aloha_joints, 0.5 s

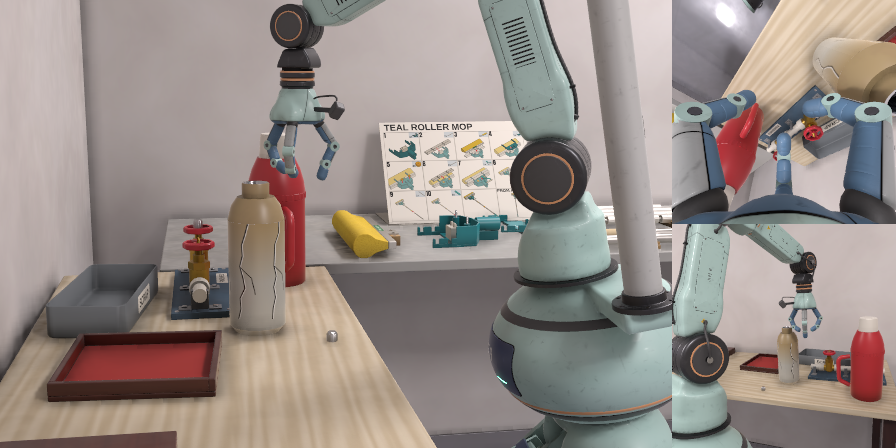R joints 22 1 108 4 61 -40, 367 -144 1026, 1 -1 -100, 96 29 1, 53, tips 0 -43 145, 27 15 133, -26 15 133. Torso joints 201. Base. Camera 373 1413 1227, -5 -98 -18, -100 5 0
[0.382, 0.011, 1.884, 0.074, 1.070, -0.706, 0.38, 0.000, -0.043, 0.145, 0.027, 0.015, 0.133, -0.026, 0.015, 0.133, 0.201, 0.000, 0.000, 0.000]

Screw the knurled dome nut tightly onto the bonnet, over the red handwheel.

[0.128, -0.206, 2.137, 0.026, 1.034, -0.795, 0.22, 0.000, -0.025, 0.133, 0.021, 0.012, 0.133, -0.020, 0.012, 0.132, 0.201, 0.000, 0.000, 0.000]
